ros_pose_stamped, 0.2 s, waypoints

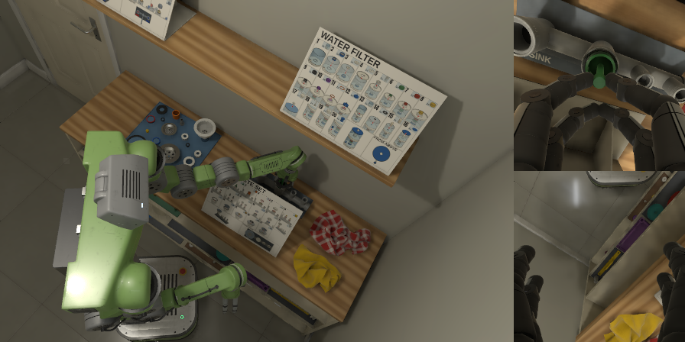R 362 -141 210, 0 0 -100, 0 100 0, 126, tips 18 -74 147, 18 74 147, -18 74 147, -18 -74 147. L 643 356 141, -2 1 -100, 95 -33 -3, 9, tips 18 12 146, 18 -13 147, -18 -6 145, -18 6 145. Base. Camera 267 -423 1775, 14 45 -88, 99 -7 12
right_pose: {position: {x: 0.3621, y: -0.1408, z: 0.2102}, orientation: {x: 0.000, y: -1.000, z: 0.001, w: 0.001}}
right_gripper: {position: 0.1261}
right_thumb: {thumb_x: 0.0184, thumb_y: -0.0738, thumb_z: 0.1467}
right_index: {index_x: 0.0184, index_y: 0.0736, index_z: 0.1467}
right_middle: {middle_x: -0.0184, middle_y: 0.0736, middle_z: 0.1467}
right_ring: {ring_x: -0.0184, ring_y: -0.0736, ring_z: 0.1467}
left_pose: {position: {x: 0.6426, y: 0.3560, z: 0.1413}, orientation: {x: -0.814, y: -0.581, z: 0.009, w: 0.010}}
left_gripper: {position: 0.0086}
left_thumb: {thumb_x: 0.0184, thumb_y: 0.0119, thumb_z: 0.1461}
left_index: {index_x: 0.0184, index_y: -0.0127, index_z: 0.1466}
left_middle: {middle_x: -0.0184, middle_y: -0.0056, middle_z: 0.1455}
left_ring: {ring_x: -0.0184, ring_y: 0.0057, ring_z: 0.1455}
base: {forward: 0.0000, left: 0.0000, turn_left: 0.000}

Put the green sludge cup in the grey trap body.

right_pose: {position: {x: 0.3623, y: -0.1408, z: 0.2102}, orientation: {x: 0.000, y: -1.000, z: 0.000, w: 0.000}}
left_pose: {position: {x: 0.6420, y: 0.3565, z: 0.1322}, orientation: {x: -0.814, y: -0.581, z: 0.008, w: 0.010}}
left_gripper: {position: 0.0000}
left_thumb: {thumb_x: 0.0184, thumb_y: 0.0026, thumb_z: 0.1424}
left_index: {index_x: 0.0184, index_y: 0.0014, index_z: 0.1407}
left_middle: {middle_x: -0.0184, middle_y: 0.0052, middle_z: 0.1402}
left_ring: {ring_x: -0.0184, ring_y: -0.0052, ring_z: 0.1402}
base: {forward: 0.0001, left: 0.0001, turn_left: 0.000}
